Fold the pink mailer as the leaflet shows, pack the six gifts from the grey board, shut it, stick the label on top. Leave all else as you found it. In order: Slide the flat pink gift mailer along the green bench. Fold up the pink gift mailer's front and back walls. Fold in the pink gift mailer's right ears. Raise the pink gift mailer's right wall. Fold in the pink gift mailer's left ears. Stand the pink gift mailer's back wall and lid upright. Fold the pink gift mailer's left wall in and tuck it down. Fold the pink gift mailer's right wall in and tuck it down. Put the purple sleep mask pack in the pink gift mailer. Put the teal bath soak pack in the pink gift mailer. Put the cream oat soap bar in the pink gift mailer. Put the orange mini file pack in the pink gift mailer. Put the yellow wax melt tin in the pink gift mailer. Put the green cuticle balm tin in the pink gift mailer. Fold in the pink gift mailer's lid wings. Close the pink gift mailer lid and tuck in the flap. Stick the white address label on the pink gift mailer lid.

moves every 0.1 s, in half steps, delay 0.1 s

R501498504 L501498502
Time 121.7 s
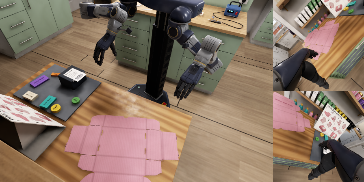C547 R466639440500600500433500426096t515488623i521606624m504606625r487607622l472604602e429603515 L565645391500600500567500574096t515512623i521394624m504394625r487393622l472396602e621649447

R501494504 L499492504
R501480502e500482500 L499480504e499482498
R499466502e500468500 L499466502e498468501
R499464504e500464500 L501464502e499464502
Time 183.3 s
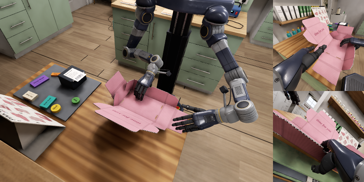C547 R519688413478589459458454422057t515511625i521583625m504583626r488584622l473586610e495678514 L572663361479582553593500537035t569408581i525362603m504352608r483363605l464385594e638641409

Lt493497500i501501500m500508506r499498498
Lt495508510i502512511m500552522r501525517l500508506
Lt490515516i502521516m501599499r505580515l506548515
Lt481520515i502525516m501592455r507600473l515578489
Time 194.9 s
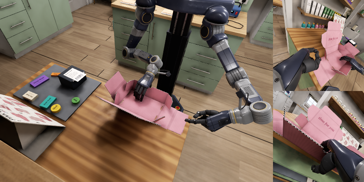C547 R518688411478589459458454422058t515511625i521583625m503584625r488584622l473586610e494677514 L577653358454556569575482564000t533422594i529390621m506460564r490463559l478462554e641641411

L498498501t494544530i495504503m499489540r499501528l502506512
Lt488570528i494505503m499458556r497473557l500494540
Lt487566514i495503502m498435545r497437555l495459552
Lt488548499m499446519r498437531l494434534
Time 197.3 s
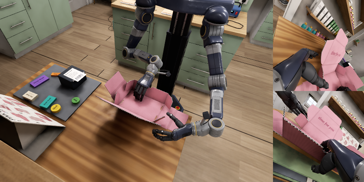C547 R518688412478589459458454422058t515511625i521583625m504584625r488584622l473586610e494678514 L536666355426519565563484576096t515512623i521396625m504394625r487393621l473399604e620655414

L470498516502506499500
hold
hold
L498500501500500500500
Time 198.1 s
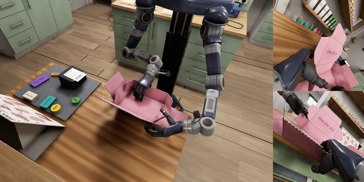C547 R518688412478589459458454422058t515511625i521583625m504584625r488584622l473586610e494678514 L530666359430517569567481572096t515512623i521396625m504394625r487393621l472399604e616654412

R498516501523502487500m500474495e523506483 L506500515i500505501
R496514500532502480500e501498456 L509500520500500504500i500503500m500505500r500505500
R495510496539502476500e474484425 L510500526501500506500m500505500r500505500
R495506496544502476500m500478496e466472414 L511500528t499500500i500493498m500501500
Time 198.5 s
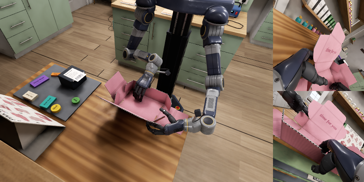C547 R518686410484595471455467417056t515511625i521583625m504580624r488584622l473586610e495678509 L531666362430515569567482572087t515504625i521405627m504399625r488400621l473404607e618657415

R496506497545502475500t500500499m500481497 L511500528499500503500t500490501i500497499m500502500
R499504498544500476500m500487499 L513500527t501473501i500507501m500506501
R498504497542500477500m500506503e476462431 L513500527t502459497i500517502m500511500
R498506497537500480500i499498501m500517504 L512502525498502501500
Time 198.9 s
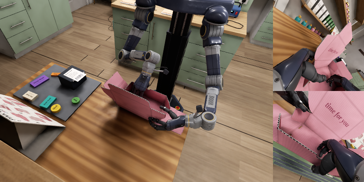C547 R517684409499600498452498412048t515510624i521585625m504561622r488584622l473586610e489671491 L534666368429514569567484572064t516486626i521409628m504405626r488403621l473404607e622662421

R500510500530500483500i500498501m500519503 L511502524t499525499i500492497m500497500
R502514503t500500501i500498501m500514501 L507502526498492501500i500481494
R504516507513498495500 L503500526498478501500i500483493m500494500
L496506525492468507500i500491496e510546577
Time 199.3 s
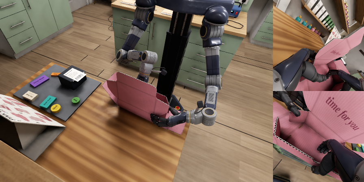C547 R517682408507599511452513413059t515509624i521583625m504581625r488584622l473586610e486666482 L536666373426514566564485576078t515497626i521405625m504404626r488403621l473404607e624666427

Rt500502500m500502500 L491512521483464511500t500503499i500499500
Rm500501500 L492512514482474512500i500503503
Rt500503500 L497512506483488510500i500504502m500502500
L498510501490496506500i500503501
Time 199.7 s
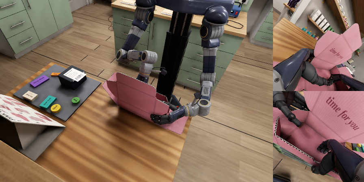C547 R517682409508599511452514413059t515509624i521584625m504583625r488584622l473586610e486666482 L534668376412514546546499589086t515503624i521401625m504402625r488403621l473404607e624676444

L498504501
Li500502501
Rt500503501i501497501
R504518507508500498500t500500501i501500501m500503501r500502500l500503500
R504512511499498503500 Li500502500
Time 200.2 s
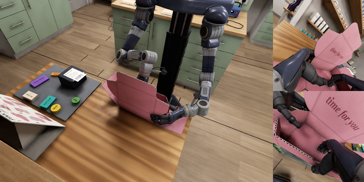C547 R517682409507599511452514413059t515510624i521584625m504583625r488584622l473586610e486666482 L534669376412514545546502589085t515503624i521403625m504404625r488403621l473404607e623677446

R505500513491498505500i501501500m500502500 Li500502500
R509472511486498503500t500500499m500502500e496502509 Li500502500
R511438508481500499500t500501500i500501500m500498500r500495500l500495500e492490493
R518418499482500492500t500499500i499501500m500500499r499500500l500499500e493480472
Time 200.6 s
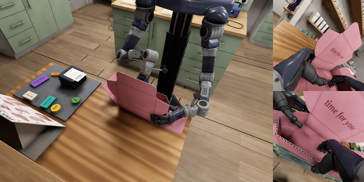C547 R518680410504600503452505412061t515509625i522585626m504586625r488586622l472589609e486667485 L534669375412514545546502589084t515503624i521404625m504404625r488403621l473404607e623677446

R530416488486500483500m500500499r500501500l500502499e499474457
R547444474488500479500t500499500m500501500
R559480465490498478500t501500499l500501500
R549518473493500483500
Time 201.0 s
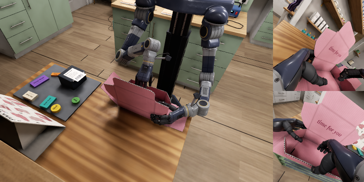C547 R524664406515598491452500412064t514506625i521586626m504586625r488586622l472588609e486663477 L534669376412514545546502589084t515503624i521404625m504404625r488403621l473404607e623676446

R532548484495500491500 Li501500500
R517560493500500496500t502504500
R504558495504500495500
R499554494512500493500t501504501 Li500501500
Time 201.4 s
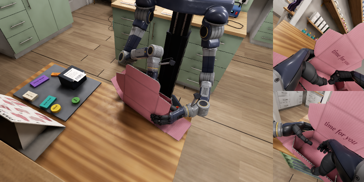C547 R533672402523597489453501412066t515505624i521586626m504586625r488586622l472588609e491667480 L534669376412514545546502589084t515503624i522404625m504404625r488403621l473404607e623676446

R495548496517500490500t501504501e497500502 L501498502502500499500
R494534497516500491500 L502494499509508495500
R495522498512500493500 L503490496515518490500i499500500
R498520501 L505492488513536490500
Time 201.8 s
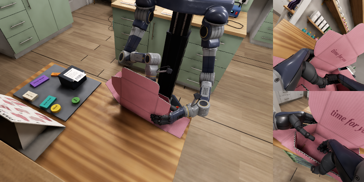C547 R532681400529596499453513413062t516508625i521586626m504585625r488584621l472588609e491667481 L534669376413514548548498588084t515503624i521404625m504403625r487402621l473404607e624676444

R499520503t499501500r499503501 L508498482505550497500i500500501m500501500
R501516502m499503501r498504501 L507506484491540509500r500503501
R504510503r498505502 L503516494480518518500
R507500501r498507502 L501516502482500517500r500501500
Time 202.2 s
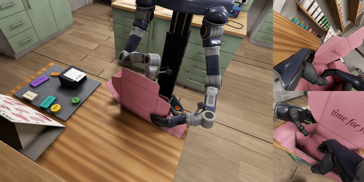C547 R532681400529596500453514413061t516508625i521586626m505583625r488583620l472588609e491667480 L537668373431513571571496570085t515503624i521403626m504403625r487403621l473404606e623666426

R514492497t500501500m499505501 L498510505488488511500i500501499
R525492491503500496500r499507501 L498504505494490506500r500499500
R530496488m500499500
R529502486t500500499r500501500 L502498503500498500500
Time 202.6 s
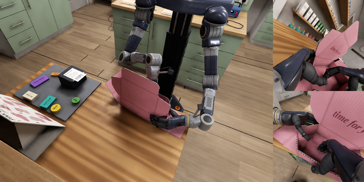C547 R535680399530595502453517413063t515509625i521586626m503588626r486589622l472588609e492665477 L536671373427514567569509572085t515503624i521403625m504404625r487404622l473404606e621668429

R525506488r500499499
R521508493t500499500r501498499 L498500505500496500500
R519510494r501498500 L497500506500492500500i500502501
R518510495 L497500506500488500500
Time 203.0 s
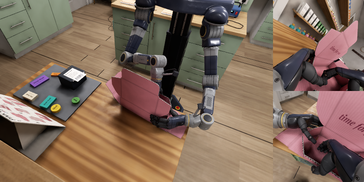C547 R540681396530595502453516413063t515508624i521586626m504586626r486589621l472588609e494664473 L536671374426514566567509574085t515503624i521403625m504404625r487403622l473404606e622669430

R516508496r501499501 L499498507500488500500
R512508498 L498500505500492500500
R509510500 L499500503500496500500
R505512502m501501500
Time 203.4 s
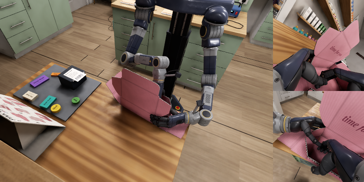C547 R543681394530596501453516413063t515507624i521586626m504585625r487586621l472588609e496663471 L536671374421514560561509579085t515503624i521403625m504404625r487403622l473404606e622672436

R505516502503498498500r501501501 Li499502500
R506520503t500501501
R506522503504498500500t500502501r501502501 Li499503501
R506522503r501503501 Li500503501
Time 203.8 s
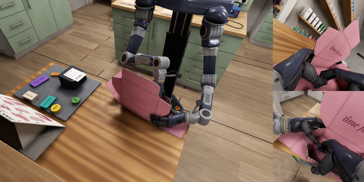C547 R543681394529596501452515413064t515507624i521586626m505585625r488585621l472588609e496663471 L536671375421514559561509579085t515503624i521403625m504404625r487403622l473404606e622672436

R506522503
Rm499503501r500504501
Rt501502500
Rr500505502
R505522504m499504501
R505522504506500494500r501506502
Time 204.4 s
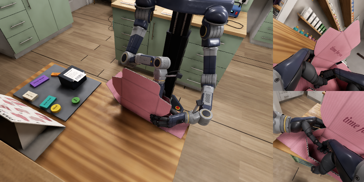C547 R543681394527596501452514413062t515508625i521586626m504584625r487584621l472588609e496662471 L536671375421514559561509579084t515503624i521404626m504404625r487403622l473404606e622672436

R507522501506504494500 L503500496502508499500
R510522497506506494500m499505501r501507501 L505498488503518496500
R510522494506508494500t501501500 L507492480509526491500
R512522493506510494500t501501499 L510484476518528483500e498442423
